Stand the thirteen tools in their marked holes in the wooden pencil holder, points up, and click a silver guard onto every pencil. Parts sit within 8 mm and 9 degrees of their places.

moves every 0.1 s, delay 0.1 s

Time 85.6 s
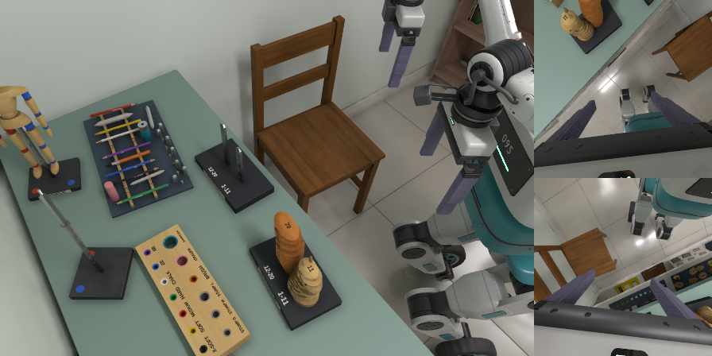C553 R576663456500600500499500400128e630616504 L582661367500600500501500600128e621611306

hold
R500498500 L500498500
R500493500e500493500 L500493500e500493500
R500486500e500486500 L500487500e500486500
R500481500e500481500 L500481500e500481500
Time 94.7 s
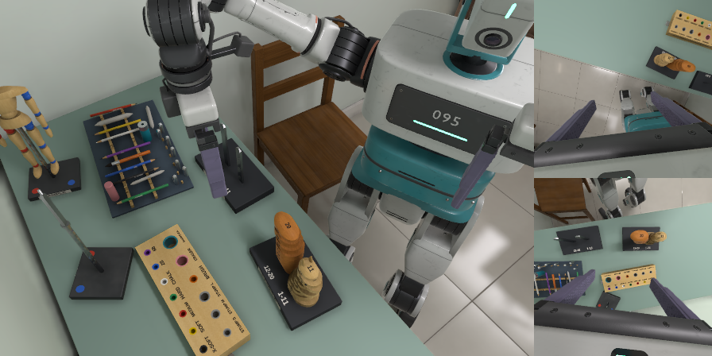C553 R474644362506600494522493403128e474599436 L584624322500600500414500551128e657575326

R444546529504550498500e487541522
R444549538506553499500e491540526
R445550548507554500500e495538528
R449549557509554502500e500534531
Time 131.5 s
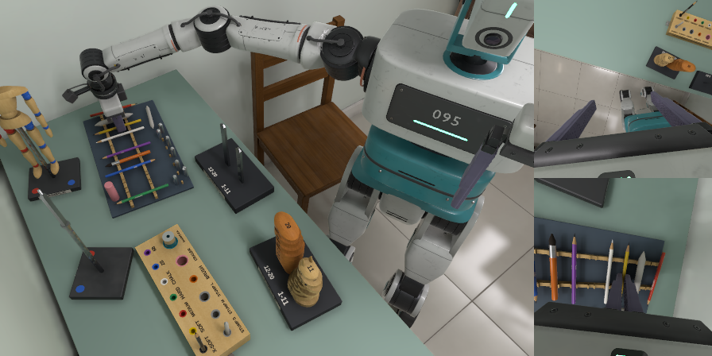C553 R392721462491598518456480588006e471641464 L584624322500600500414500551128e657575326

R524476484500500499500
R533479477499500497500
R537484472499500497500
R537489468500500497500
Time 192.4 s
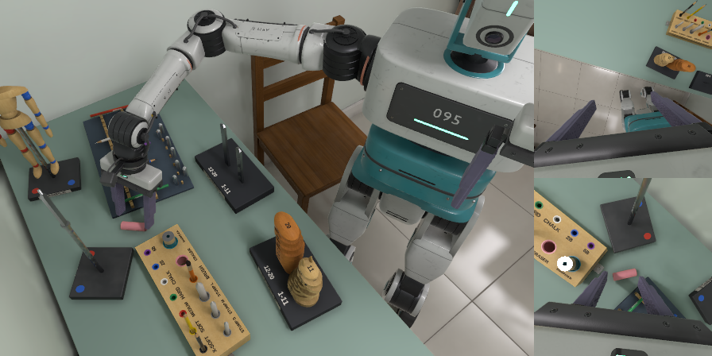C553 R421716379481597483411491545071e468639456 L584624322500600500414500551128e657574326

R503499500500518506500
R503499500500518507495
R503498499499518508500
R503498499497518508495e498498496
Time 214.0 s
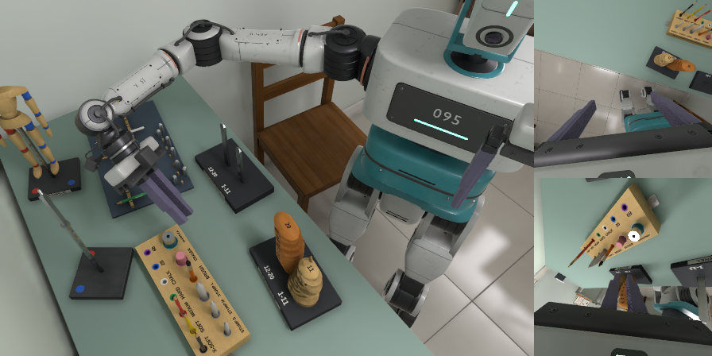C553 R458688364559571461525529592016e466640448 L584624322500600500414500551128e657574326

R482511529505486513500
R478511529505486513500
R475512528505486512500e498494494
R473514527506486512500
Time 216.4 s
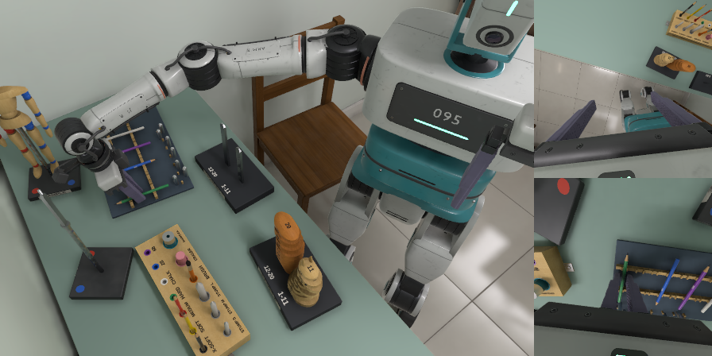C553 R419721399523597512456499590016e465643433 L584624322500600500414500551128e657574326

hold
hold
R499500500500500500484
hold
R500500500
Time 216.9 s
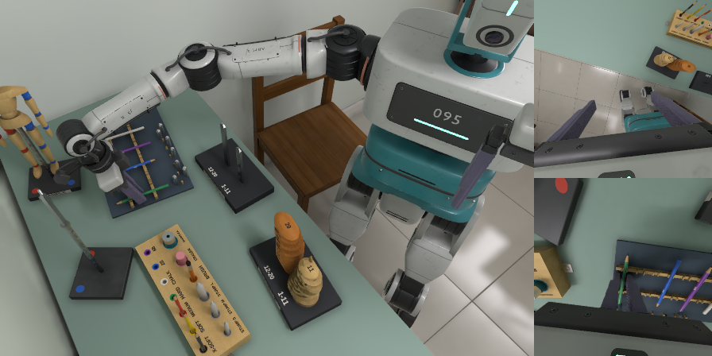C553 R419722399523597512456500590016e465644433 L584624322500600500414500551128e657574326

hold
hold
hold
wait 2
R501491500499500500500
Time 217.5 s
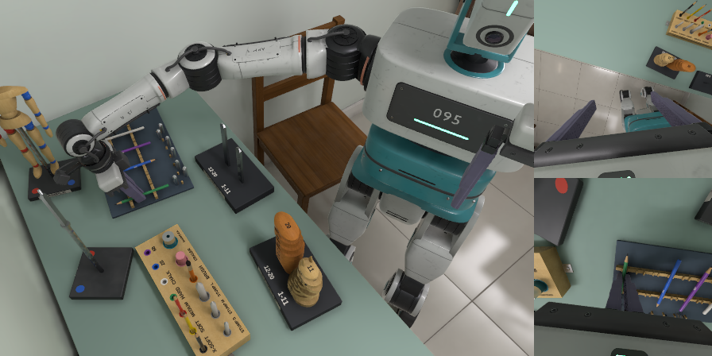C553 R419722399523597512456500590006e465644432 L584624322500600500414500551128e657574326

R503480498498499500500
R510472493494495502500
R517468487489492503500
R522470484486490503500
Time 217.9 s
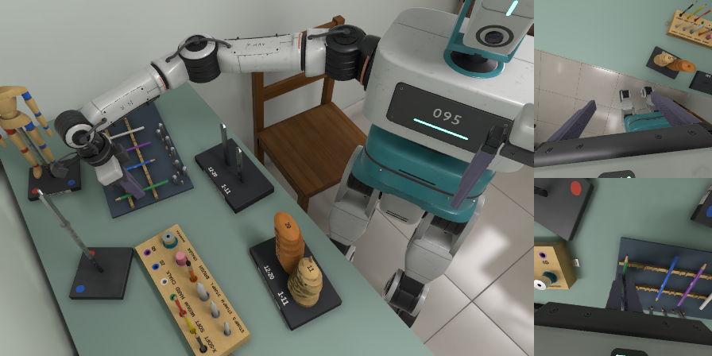C553 R421715398521597508453503588006e465641439 L584624322500600500414500551128e657574326

R523475482486489502500
R522480480485488503500
R521482480485488503500
R520484481485488503500
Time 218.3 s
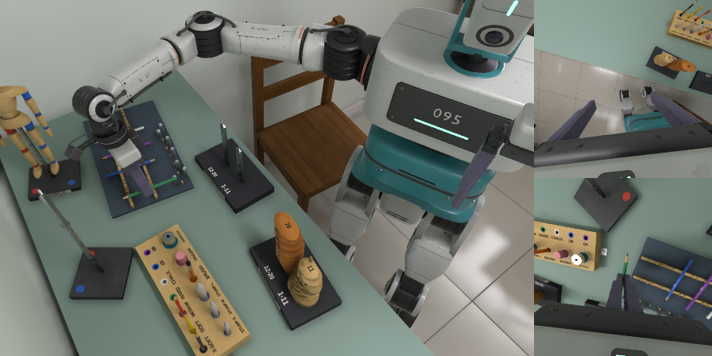C553 R430704390516598491439517577006e467637455 L584624322500600500414500551128e657574326

R519486480485488503500
R517487479485489503500
R516487479485489503500
R516488480485488503500
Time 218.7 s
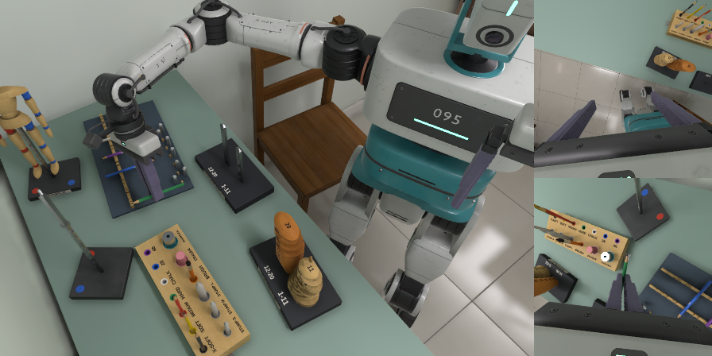C553 R438697381514595472425529560006e470636463 L584624322500600500414500551128e657574326

R515489479485488503500
R514490478485489503500
R512490478485489503500
R511491479485488504500
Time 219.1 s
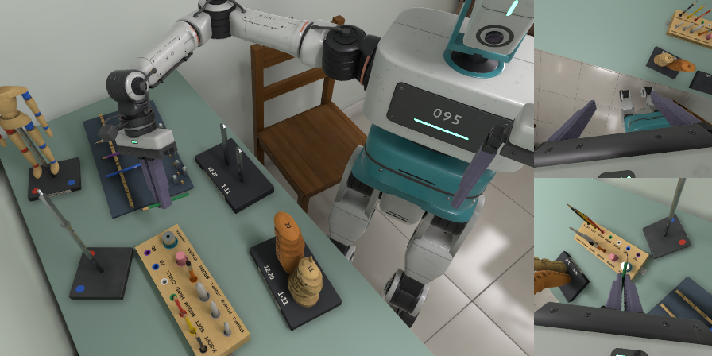C553 R445692372515587454415536539006e473635468 L584624322500600500414500551128e657574326

R511492479485488504500
R510493478486489503500
R509494478486489503500
R507495478485489504500
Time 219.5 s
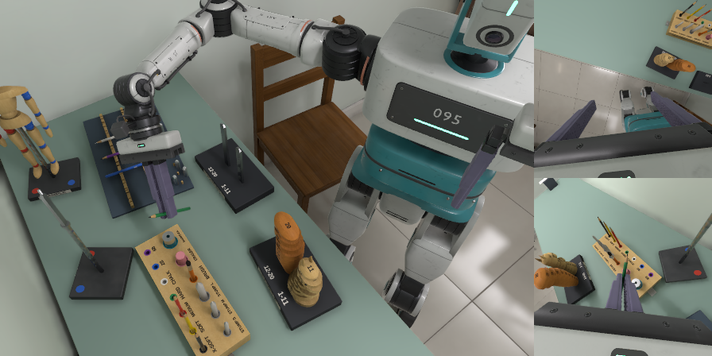C553 R450688363521576439408537515006e473635469 L584624322500600500414500551128e657574326

R506496478485489504500
R506496477485488504500
R505497477485488504500
R503499478485489504500
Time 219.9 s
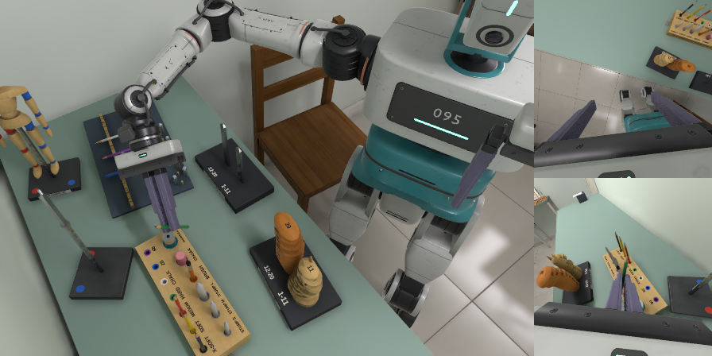C553 R453686353528563427406532491006e472636466 L584624322500600500414500551128e657574326

R503500478485489504500
R502501477485488504500e491508476
R501502477485488504500e491509472
R499503477485489504500
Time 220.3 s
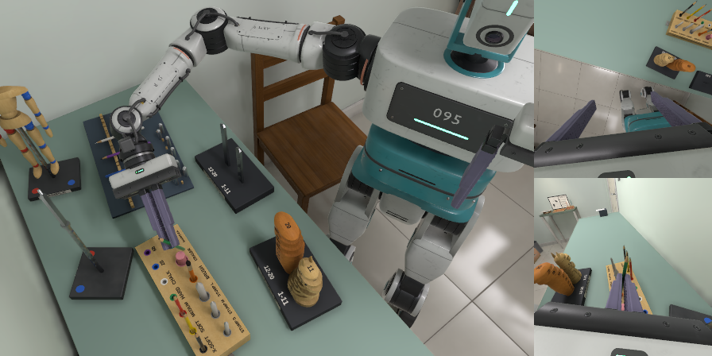C553 R454686343539547421408522468006e468640458 L584624322500600500414500551128e657574326

R498506477485489504500
R497510477486489504500
R497514478487489504500
R498515485490493503500
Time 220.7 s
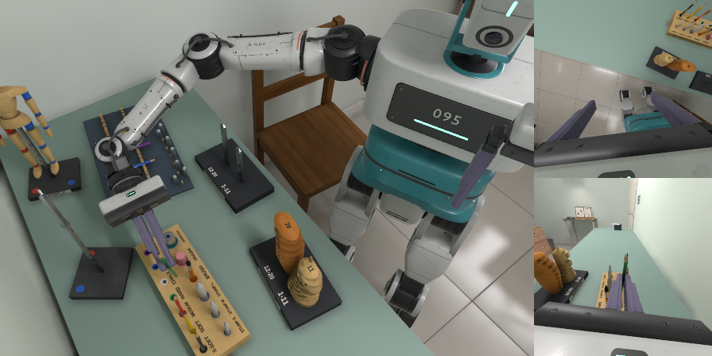C553 R453689333551532420414508449006e466647442 L584624322500600500414500551128e657574326

R498513492494497502500
R498507498498499501500
hold
hold
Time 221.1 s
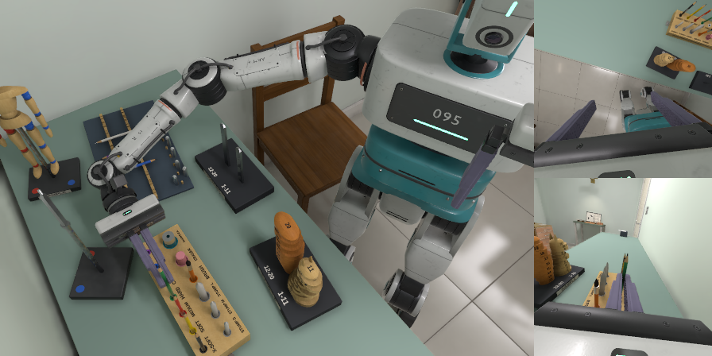C553 R452694329556525421418500442006e466653431 L584624322500600500414500551128e657574326

R500503499
R499506499501500500500
R499508500
R500509500
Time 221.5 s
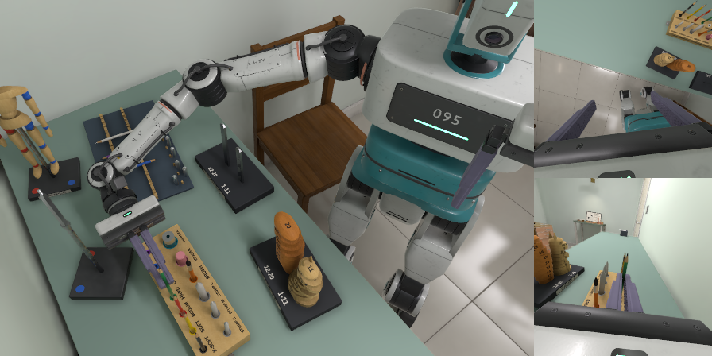C553 R452695328556526421418500442006e466654430 L584624322500600500414500551128e657574326

R500511500
R500512500
R500513500
R500514500
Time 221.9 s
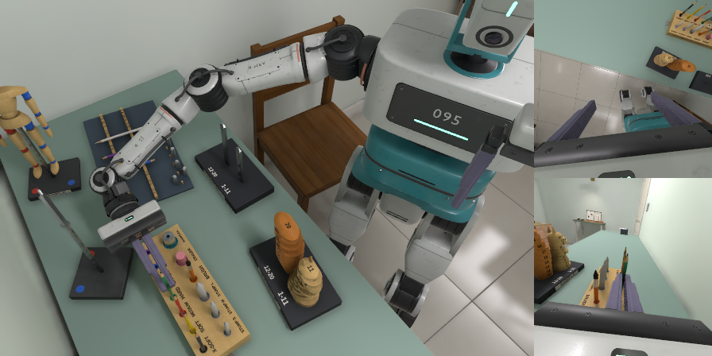C553 R452700328556526421418500442006e467656428 L584624322500600500414500551128e657574326

R500512500
R500508500500500500510
R500504500
hold
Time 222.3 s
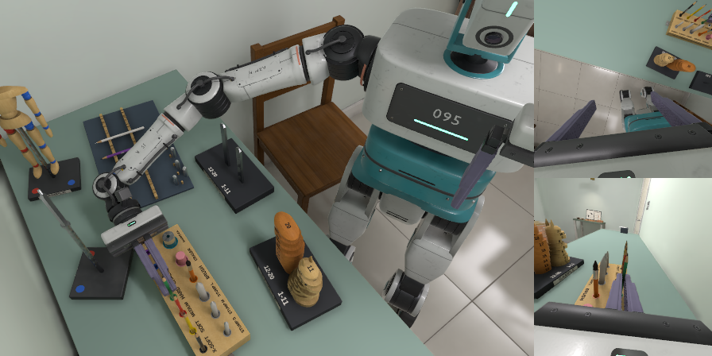C553 R452705328556526421418500442006e468659426 L584624322500600500414500551128e657574326

hold
hold
hold
hold
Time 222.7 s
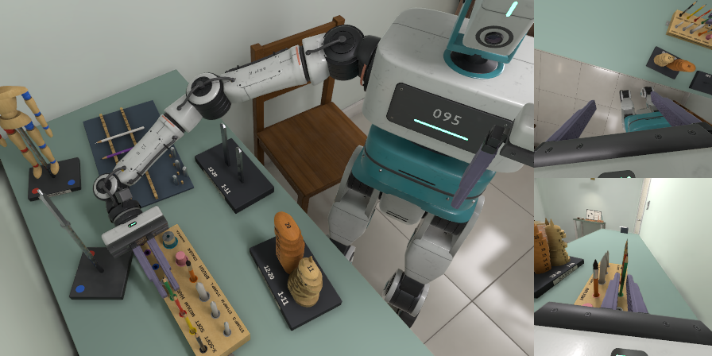C553 R452705328556526421418500442016e468659425 L584624322500600500414500551128e657574326

hold
hold
hold
R496494506
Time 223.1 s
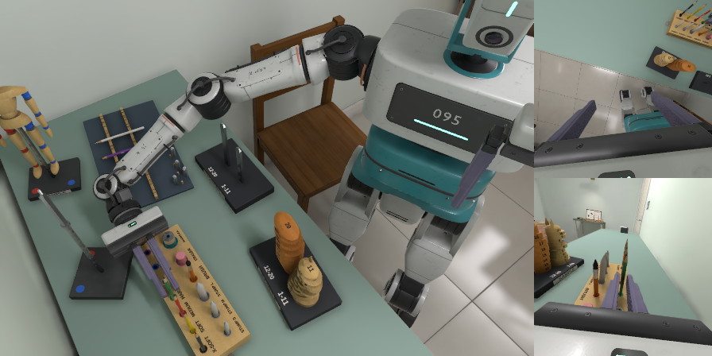C553 R452705328556526421418500442016e468659425 L584624322500600500414500551128e657574326

R491489513501501500500
R485489524505505500500
R480492533509509499500
R479495537511512498500
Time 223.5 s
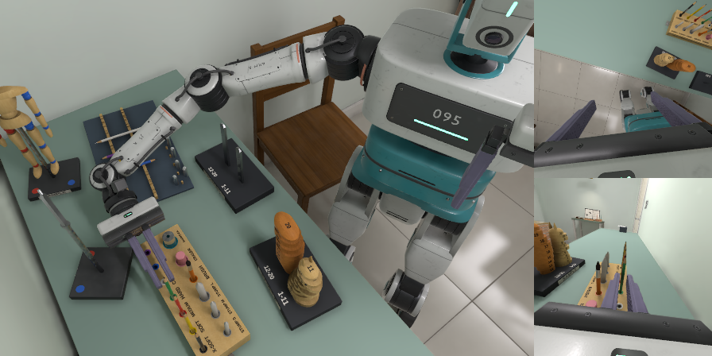C553 R449702334553529420417502445016e467655432 L584624322500600500414500551128e657574326

R481500535512513498500
R481503534513514499500
R482504534513514499500
R483504534513513499500
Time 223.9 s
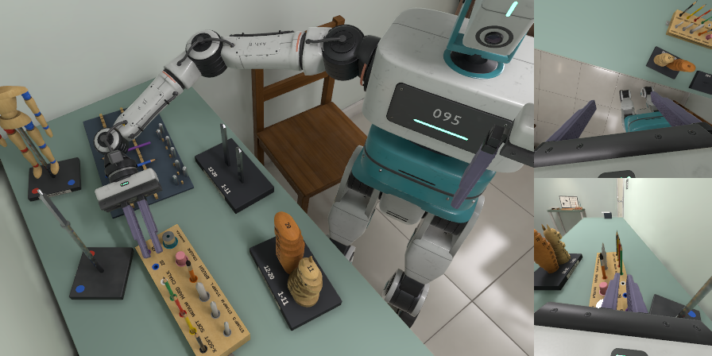C553 R440701349538542418408512464016e467646451 L584624322500600500414500551128e657574326

R483504533513513498500
R482504533513513498500
R482505534513513499500
R483505535513514499500
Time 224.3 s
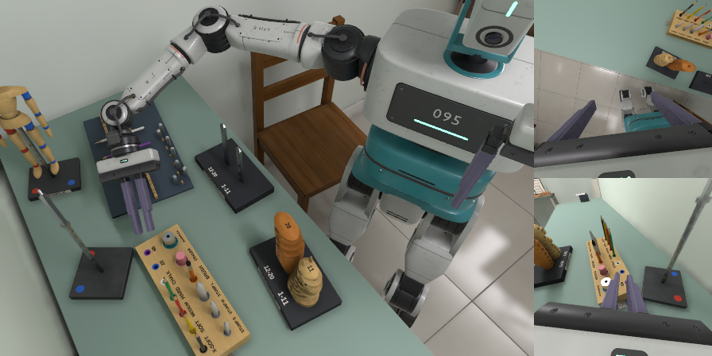C553 R432703364523557421403520486016e471640464 L584624322500600500414500551128e657574326

R483504535513514498500
R483504534513514498500
R483504534513513499500
R483505536513513499500
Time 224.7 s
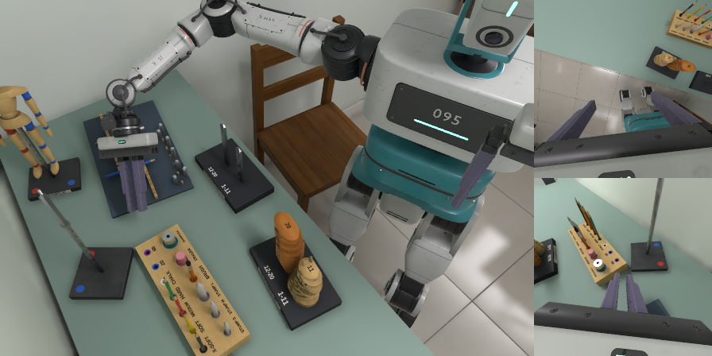C553 R425705379508572431403522511016e475635472 L584624322500600500414500551128e657574326

R483504536513514498500
R484504536514514498500
R484504536514514499500
R485504536513514499500e502500505
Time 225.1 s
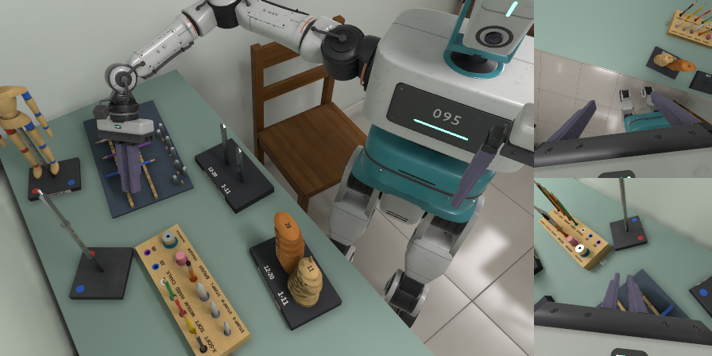C553 R417707395497584446408519535016e477632476 L584624322500600500414500551128e657574326

R485504536513513498500
R484503536513513498500
R485504537513514499500
R485503537513514499500
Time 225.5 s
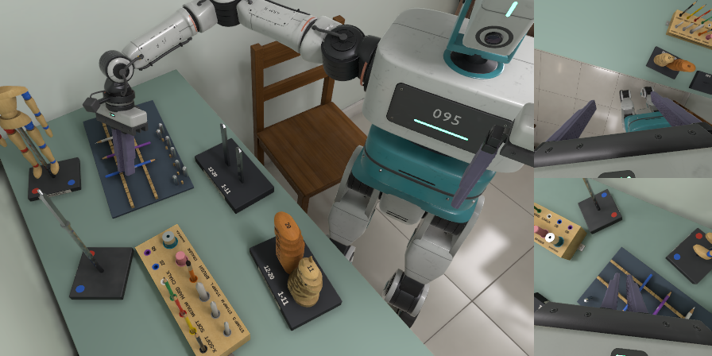C553 R410708411490593465418512556016e478632477 L584624322500600500414500551128e657574326

R485502537513514499500
R485502536513513499500
R485502537514513499500
R486503537514514498500
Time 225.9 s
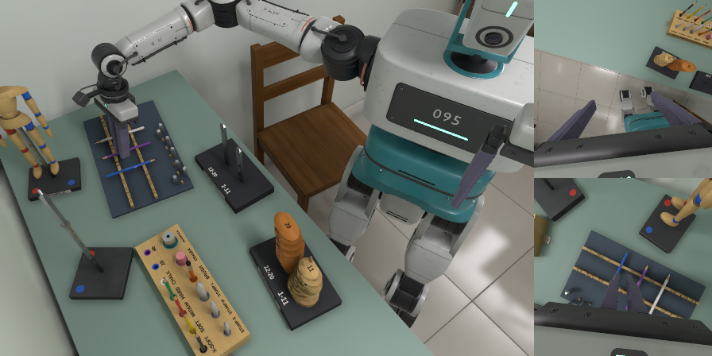C553 R404709427486598486432501573016e477632475 L584624322500600500414500551128e657574326

R486503537513514498500
R486505537513513499500
R487505535513512499500
R491506525509509500500
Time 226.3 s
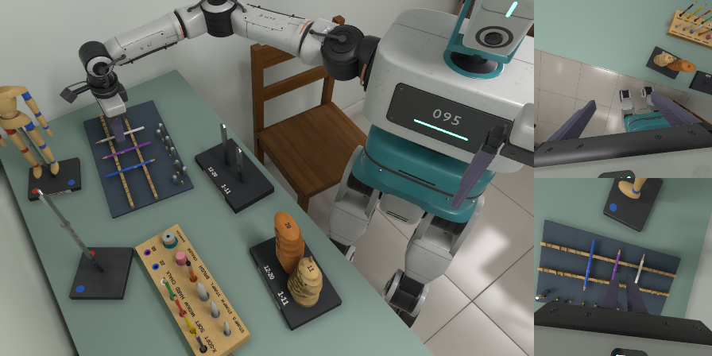C553 R398711444489599508448487585016e473636469 L584624322500600500414500551128e657574326

R494507514505505500500
R497505507503502500500
hold
hold
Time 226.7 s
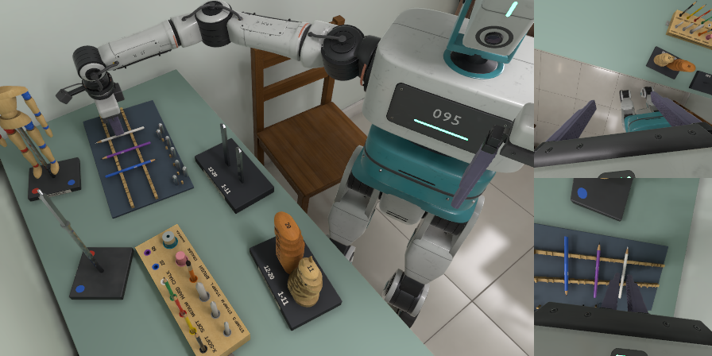C553 R395713451491598518456479587016e471638465 L584624322500600500414500551128e657574326

hold
R500504501
R500509502500501500500
R499513503
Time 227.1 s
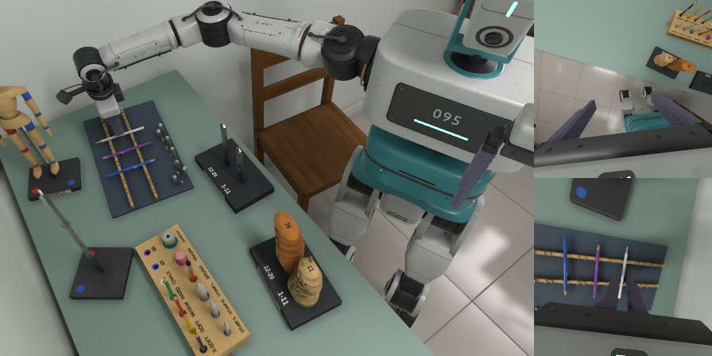C553 R395714452491598519456479587016e471638465 L584624322500600500414500551128e657574326

R499515503
R499513502
R499511502
R499508502
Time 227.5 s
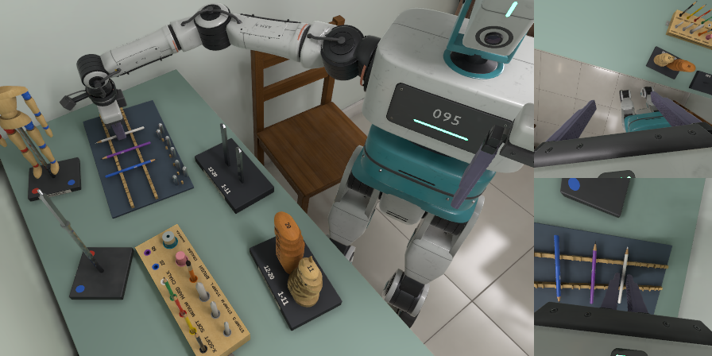C553 R394720453491598519457479588016e471640464 L584624322500600500414500551128e657574326

R499505501
hold
hold
R500500500500500500484
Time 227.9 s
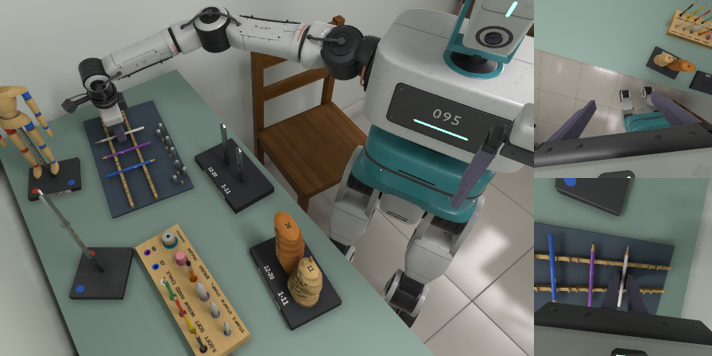C553 R394722453491598519457479588016e470640463 L584624322500600500414500551128e657574326

hold
hold
hold
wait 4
R501491500
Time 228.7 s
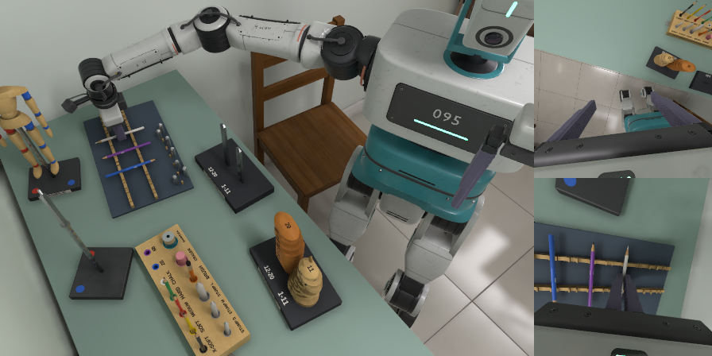C553 R394722453491598519457479588006e470640463 L584624322500600500414500551128e657574326

R504481498
R515476489498500500500
R528475479497500499500
R536480473497500498500
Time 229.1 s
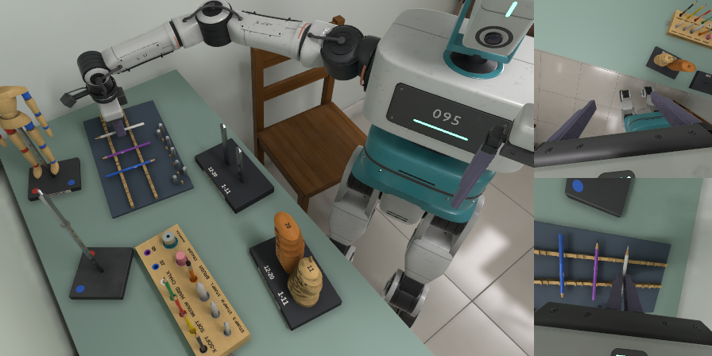C553 R397715451490598518457480588006e472637467 L584624322500600500414500551128e657574326

R540486468497500497500
R540490463496500497500
R537492460496500497500
R532496456495500497500
